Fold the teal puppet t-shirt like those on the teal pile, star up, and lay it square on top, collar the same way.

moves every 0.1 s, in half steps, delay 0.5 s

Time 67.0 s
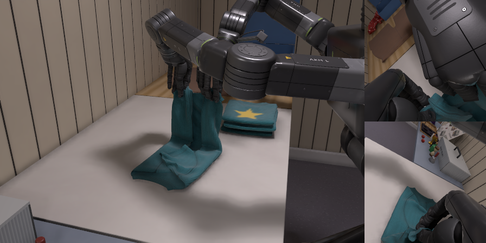C522 R524572484497600494443494418000t515542624i521552626m506553625r487548622l472549609e570507578 L499573497496600494461493408000t516463625i522447626m503450627r488453622l472451609e536538422

R475518450 L475518450504500498500
R476522454503500501500 L476520454504500498500
R478526457504500500500 L478526457
R480528461 L479530459502500499500
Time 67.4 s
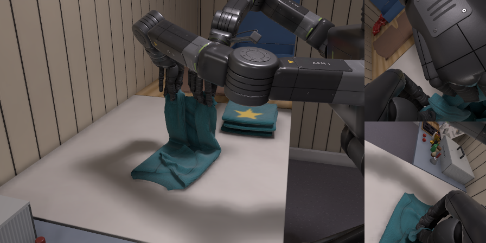C522 R518572473499600497443497418000t515542624i521552626m506553625r487548622l472549609e564505566 L494572487498600498461497408000t516463625i522447626m503450627r488453622l472451609e536539416

R483532462502500499500 L480534461502500499500
R482536464502500499500e476540461 L482534464504500498500e501512497
R483536466502500499500e476546465 L484534468
R485534470502500499500 L485534470502500499500
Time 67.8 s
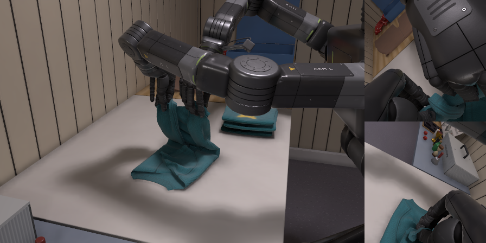C522 R512576463500600500442500418000t515542624i521552626m506553625r487548622l472549609e558508554 L488577477500600501460500408000t516463625i522447626m503450627r488453622l472451609e536542412

R487532471 L487534471
R488534472 L488534472
R487534475503500501500 L487532475500500500500
R488532477 L489532479502500499500
